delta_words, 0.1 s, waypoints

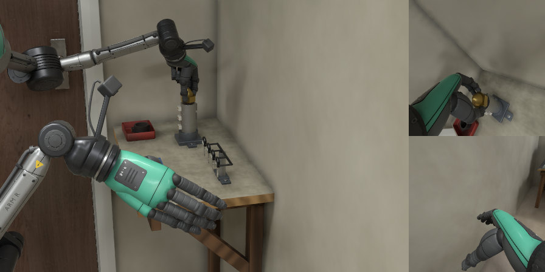R -20 443 868, 60 57 56, 65 5 -75, 96, tips 15 -12 123, 21 106 124, 4 106 125, -13 107 122, -28 104 102. L -48 552 1680, 0 100 1, -29 1 -96, 32, tips 15 -24 124, 24 -71 126, 7 -71 125, -10 -43 56, -22 -42 51. Base. Camera 692, 0 37 93, 100 0 0

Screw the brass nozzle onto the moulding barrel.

R right 0 L left 1 down 1 cw 20 close 14t502475492i499515496m499512496r500500500l501500500 B500500500
